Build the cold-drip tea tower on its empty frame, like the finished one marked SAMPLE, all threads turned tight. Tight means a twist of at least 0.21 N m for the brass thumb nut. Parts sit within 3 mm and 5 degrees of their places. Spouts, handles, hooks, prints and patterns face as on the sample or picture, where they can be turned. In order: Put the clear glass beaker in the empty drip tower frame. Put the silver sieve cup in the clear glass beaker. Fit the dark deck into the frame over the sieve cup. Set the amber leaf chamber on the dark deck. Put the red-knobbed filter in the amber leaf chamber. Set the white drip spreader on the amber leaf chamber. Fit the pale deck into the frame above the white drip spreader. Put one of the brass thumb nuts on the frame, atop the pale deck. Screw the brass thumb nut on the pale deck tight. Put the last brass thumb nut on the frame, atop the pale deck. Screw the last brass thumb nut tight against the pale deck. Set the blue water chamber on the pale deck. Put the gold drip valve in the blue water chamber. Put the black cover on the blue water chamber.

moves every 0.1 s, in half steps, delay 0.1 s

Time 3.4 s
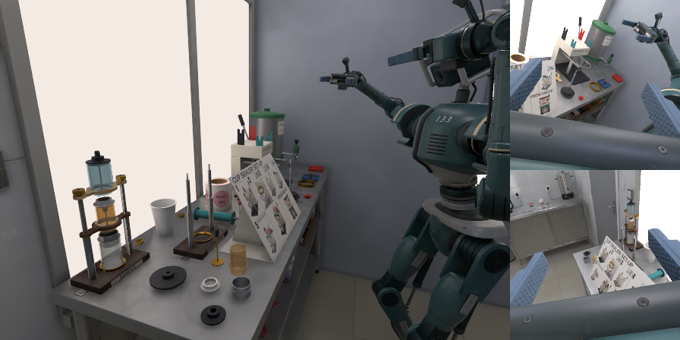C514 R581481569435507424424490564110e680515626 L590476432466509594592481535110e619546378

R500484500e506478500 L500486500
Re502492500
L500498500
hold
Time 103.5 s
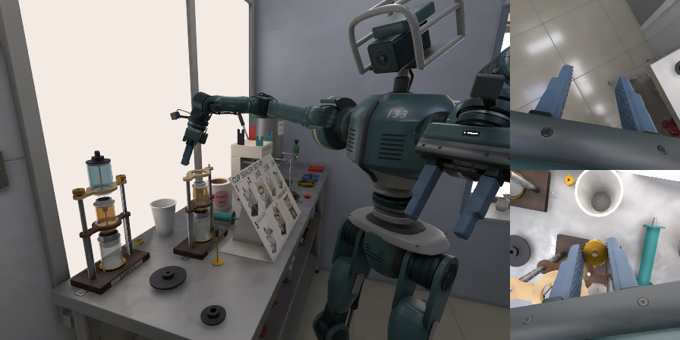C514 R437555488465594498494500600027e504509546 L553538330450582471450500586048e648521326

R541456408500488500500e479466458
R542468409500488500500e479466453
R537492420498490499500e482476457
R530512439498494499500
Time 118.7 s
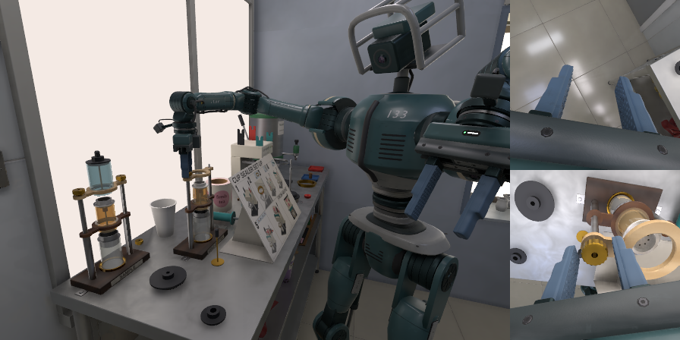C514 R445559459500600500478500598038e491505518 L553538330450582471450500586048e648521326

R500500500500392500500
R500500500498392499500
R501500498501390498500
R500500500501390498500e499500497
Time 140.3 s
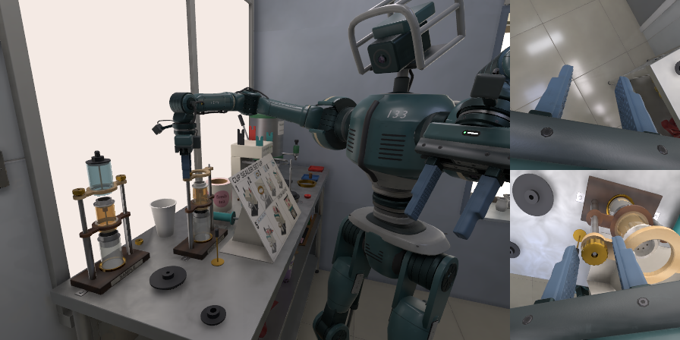C514 R445559459500600499470501595038e491505518 L553538330450582471450500586048e648521326

R500500500501392498500
R500500500501392498500
R500500500500392500500
R500500500500392500500e500500500
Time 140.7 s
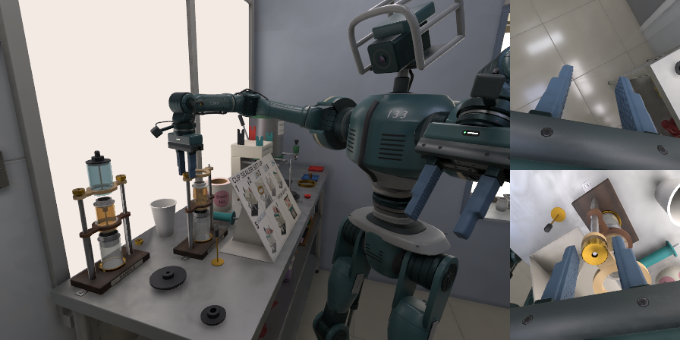C514 R445559459500600499411500546038e491507519 L553538330450582471450500586048e648521326

R500500500500392500500
R501500498501392498500
R500500500501394498500
R500500500501392498500
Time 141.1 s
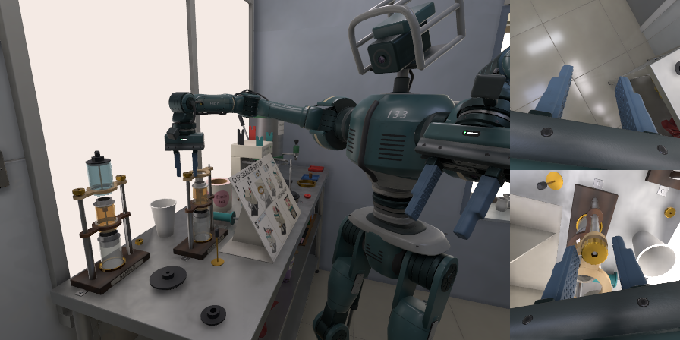C514 R445559459501600500402501480038e491507518 L553538330450582471450500586048e647521326

R500500500500392500500
R500500500500392500500e500498500
R500500500501392498500
R500500500501392498500
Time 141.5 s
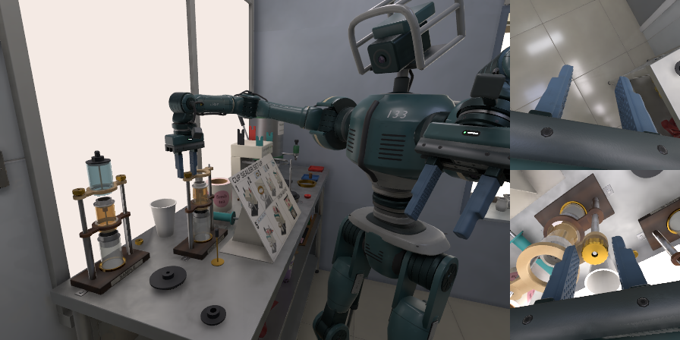C514 R445559459500600501453501412038e490508518 L553538330450582471450500586048e647521326

R500500500500392500500
R499500502498392499500
R500500500501408498500
R500502500501434498500
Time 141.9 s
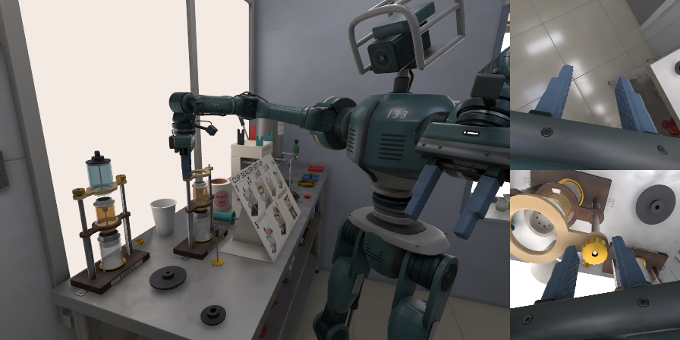C514 R445559460500600500525500403038e490510518 L553538330450582471450500586048e648521326

R501502498500462500500
R500500500500484500500
hold
hold
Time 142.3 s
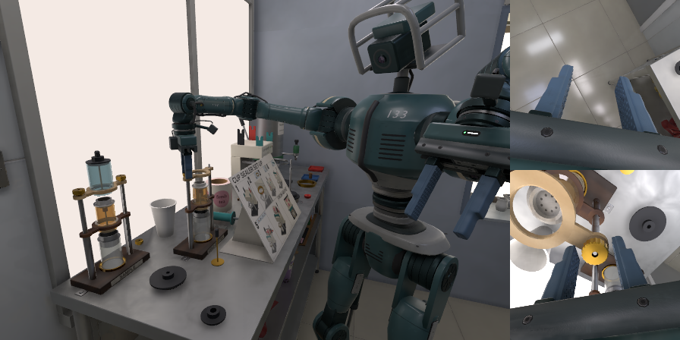C514 R445559460500600501542501409038e490510518 L553538330450582471450500586048e648521326

hold
R500500500500500500462
hold
hold
hold
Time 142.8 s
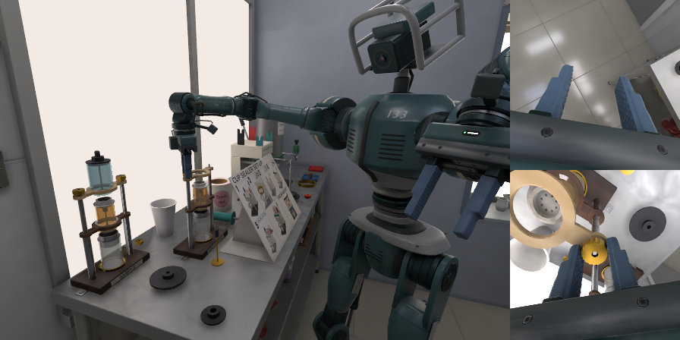C514 R445559459500600501542501409027e490510518 L553538330450582471450500586048e648521326

hold
hold
R500500500500524500500
R500500500500564500500e502494501
R500500500499592502500
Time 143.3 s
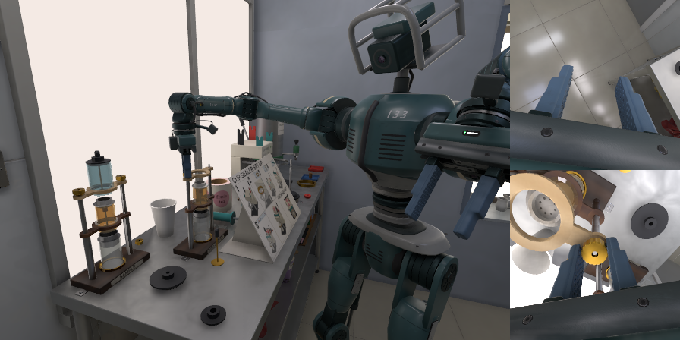C514 R445559459501600501522501402026e490510518 L553538330450582471450500586048e648521326

R500500500499602502500
R500500500499604502500
R500500500500606500500e501492498
R500500500500604500500
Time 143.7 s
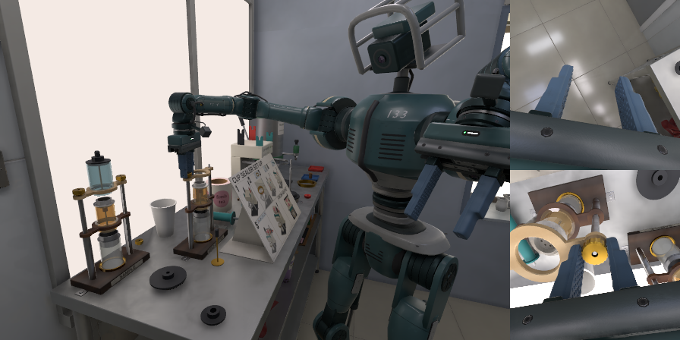C514 R445559460501600500458501409026e490509518 L553538330450582471450500586048e648521326

R500500500500604500500
R500500500499604502500
R500500500499606502500
R498500499499606502500e502490501
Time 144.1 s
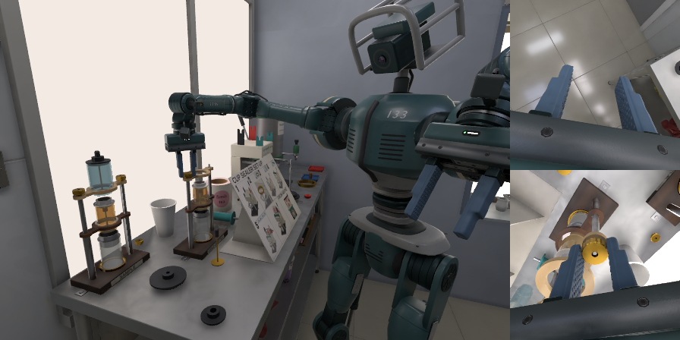C514 R445559460501600500407501462026e491508518 L553538330450582471450500586048e647521326

R498500499500604500500
R498500499501604503500
R498500499501606503500
R499500502500608500500
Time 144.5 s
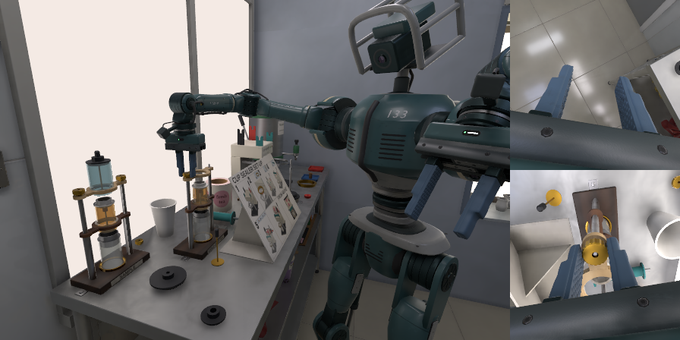C514 R445560459500600500406500535028e491507518 L553538330450582471450500586048e648521326

R499500502500608500500
R500500500500584500500
R498500499499544502500
hold
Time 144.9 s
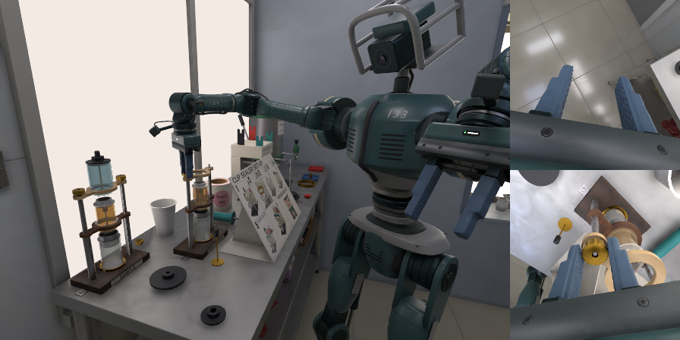C514 R445560459500600499446501584028e491507518 L553538330450582471450500586048e648521326

hold
R500500500500520500500e501492498
R500500500500536500500
R500500500500528500500
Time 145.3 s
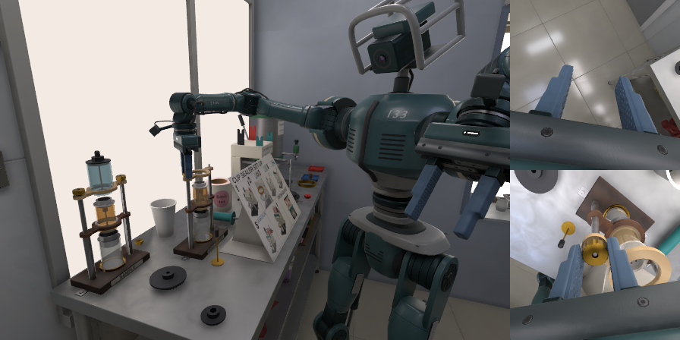C514 R445559459500600499456501590027e491506519 L553538330450582471450500586048e648521326

hold
hold
R500500500500502500510 L500490500
R500498500500502500509 L500474500
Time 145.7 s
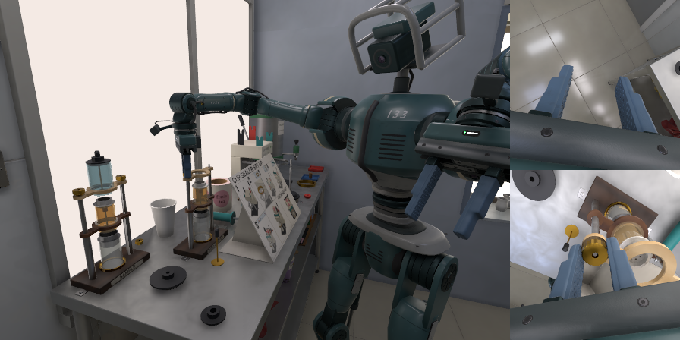C514 R445559459500600499463501593027e491505519 L553538330450582471450500586048e648521326

L500450500
R500498500 L500432500
R500488500 L500422500
R502474501 L500424500
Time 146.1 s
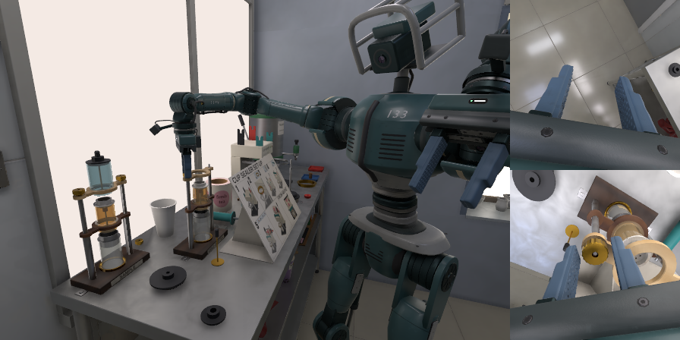C514 R445559459500600499464501593035e491505519 L553527330450582471450500586048e643520324

R509458505497498505500 L500442500
R516452508495496513500 L500464500
R527452517491494522500 L501484503
R538460522485492528500
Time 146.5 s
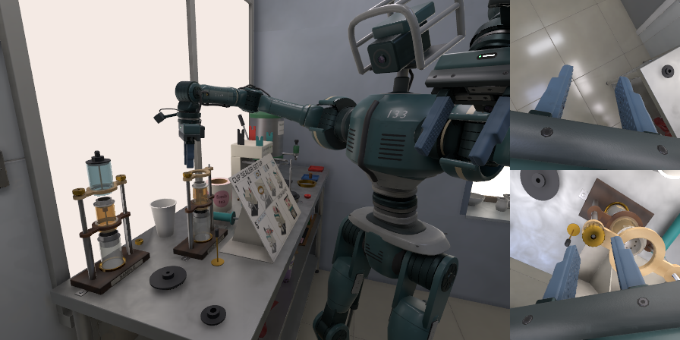C514 R447550460493600496462501593035e493503522 L553516330450582471450500586048e635517323

R545466526483490532500
R550470526483490534500 L500500500
R550472526483490534500
R552474525483490532500
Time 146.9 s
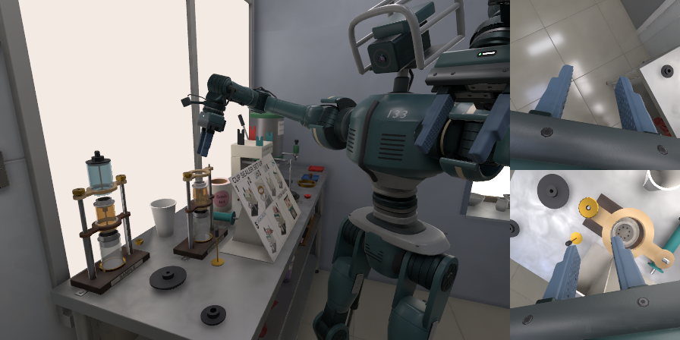C514 R458542467467593482455502589035e504506544 L553516330450582471450500586048e635517323

R551478527486490531500
R548482525488492528500
R539486520491494518500
R529492513495496509500
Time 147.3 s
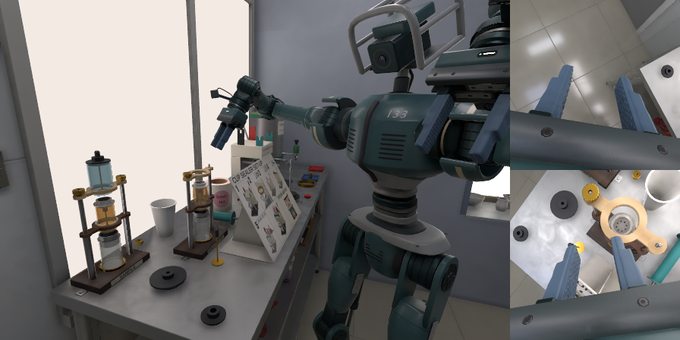C514 R467539471452583472450500587035e512512555 L553516330450582471450500586048e635517323

R515498506
R505500503
hold
hold
hold
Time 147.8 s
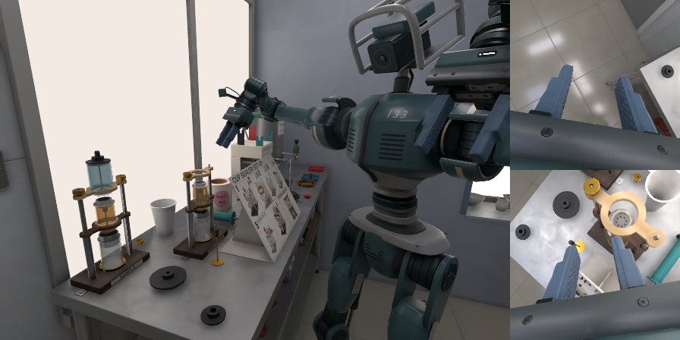C514 R470538473450582471449500586035e515515558 L553516330450582471450500586048e635517323

B500501497
B500502492
B500503485
B500504479
B500505474
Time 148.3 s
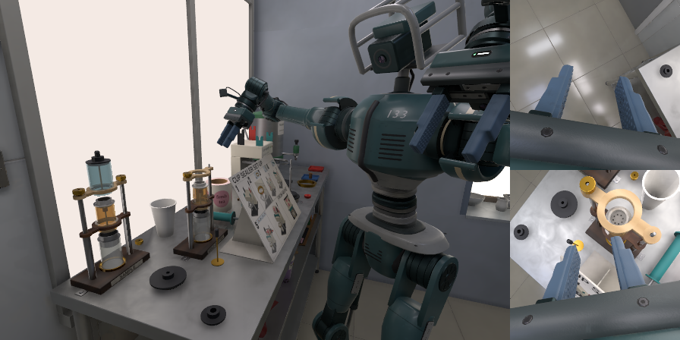C514 R471538475450582472451500587035e518515559 L551516330450582472452500587048e633517321

B500506468
B499507462
B499508457
R500500500 B500510452
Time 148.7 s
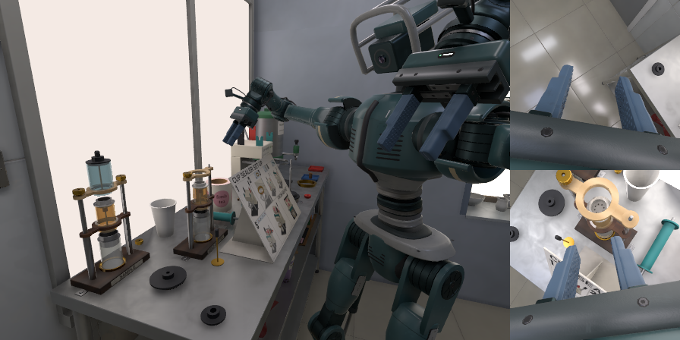C514 R475538487447582477461500592035e533515566 L539516334447582477461500592048e618517316

B500511447
B500512442
B500512437
B500513433
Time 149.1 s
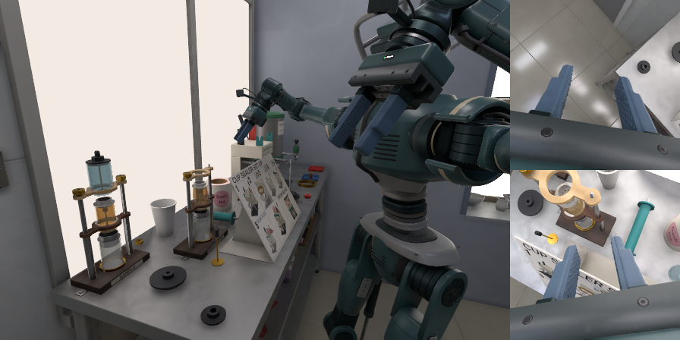C514 R483538500445582485474500596035e549515571 L525516341444582485474500597048e603517312

B500514429
B500514426
B500515422
B500516420
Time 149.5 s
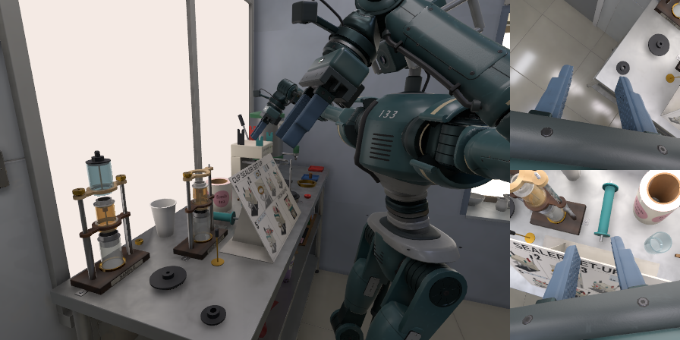C514 R497538519443582497494500600035e576515575 L506516354442582497494500600048e576517311

B500516418
B500516416
B500517414
B500517412
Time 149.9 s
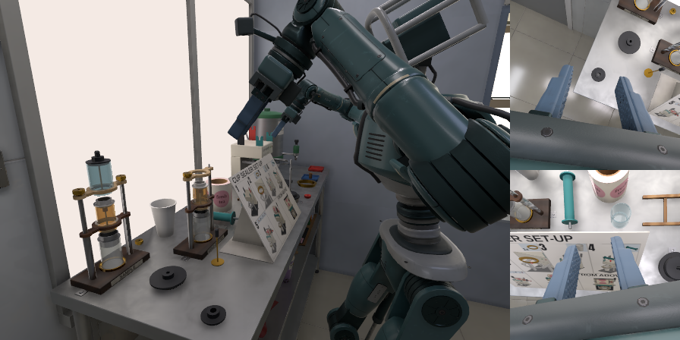C514 R522538539444582512521500598035e617515570 L486516377444582512522500598048e538517318

B500517412
B500517411
B500518411
B500518412
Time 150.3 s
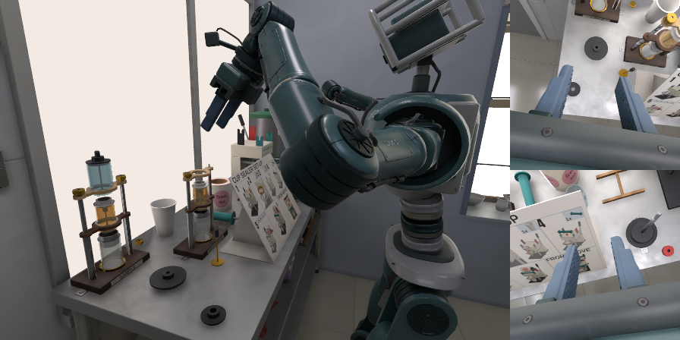C514 R546538549448582524543500590035e642515560 L475516400448582525543500590048e515517329

B500517413
B501517414
B501516416
B500516419
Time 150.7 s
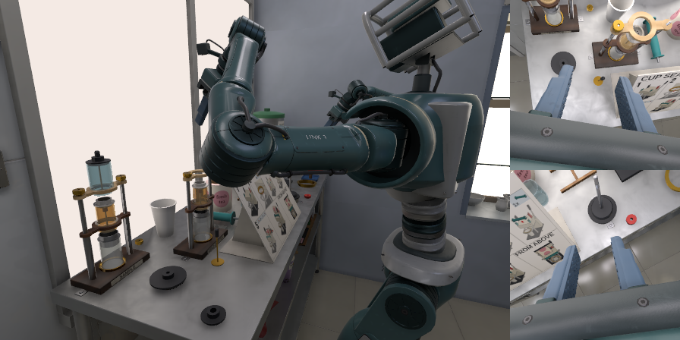C514 R575538554456582537564500576035e671515540 L469516429456582537565500576048e489517349

B500515421
B500515424
B500514427
B499514431
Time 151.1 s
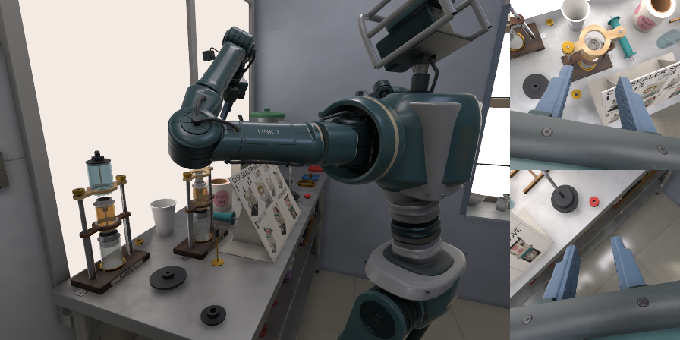C514 R605538552467582547582500557035e696515510 L470516458467582547582500557048e467517379

B500513435
B500512438
B500511443
B499510448
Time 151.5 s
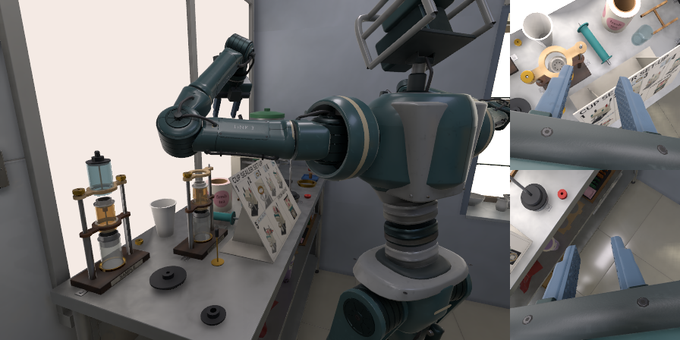C514 R626538545476582553591500541035e707515488 L475516479477582553591500540048e458517400

B500509454
B500508459
B500507464
B499506469
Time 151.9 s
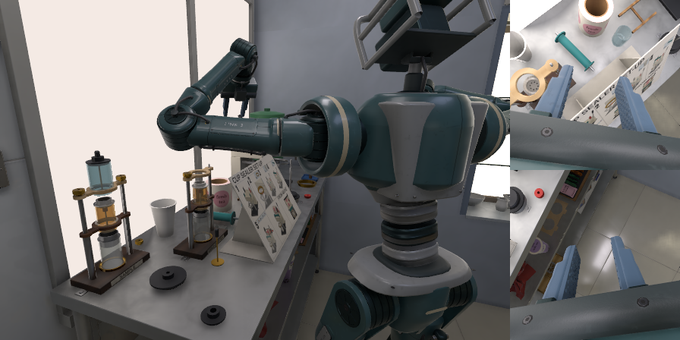C514 R639538539483582555596500530035e711515476 L481516491483582555596500529048e455517413

B500505475
B500504482
B500502488
B500501494
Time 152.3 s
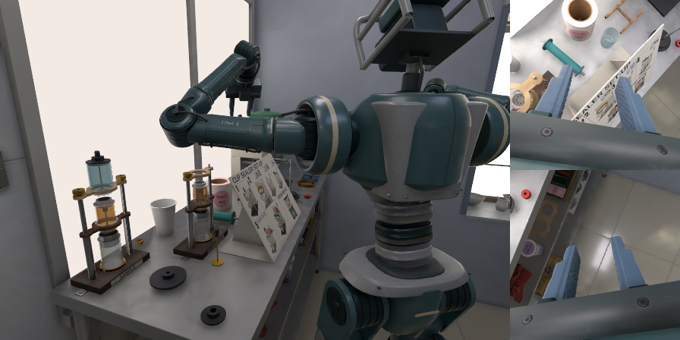C514 R646538534487582556598500522035e714515465 L485516498487582556598500522048e453517423

hold
hold
hold
R500504500 L500504500
